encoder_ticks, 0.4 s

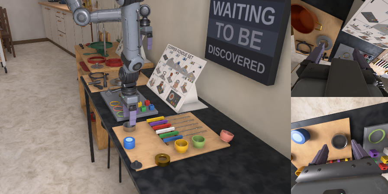R joints -7 70 -71 96 -12 -25 100, 93 -436 65, 0 0 -100, 20 98 0, 74. L joints 15 -9 -28 83 -4 -100 34, 463 -6 261, 0 0 -100, 0 -100 0, 94. Torso joints 648. Base. Camera -426 -1326 633, 51 75 -41, 83 -56 1
1966,2849,1242,3135,1908,1763,3189,74,2218,1943,1726,2989,2000,908,2433,94,648,0,0,2048

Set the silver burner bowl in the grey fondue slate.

1968,2829,1242,3110,1909,1769,3182,74,2218,1944,1726,2990,1999,907,2433,94,648,0,0,2048
